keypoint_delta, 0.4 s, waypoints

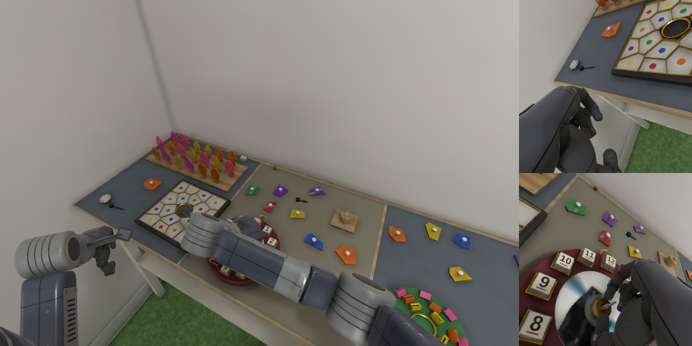R -54 596 376, 1 100 3, 62 -3 79, 10, tips 17 29 107, 19 64 108, 6 44 66, -10 42 59, -22 41 54. L -383 573 327, 0 100 0, 38 0 -93, 25, tips 16 -19 106, 16 -75 107, 6 -44 74, -10 -40 66, -21 -39 60. Base. Camera 1413, -1 66 75, 100 2 0

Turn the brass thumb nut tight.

R499501501505499509501500484t502514493i502484491m500501499r499500499l500500499 L500500500502500497498501505t500501500i499500500m500500501r500500501l500500500 B500500500
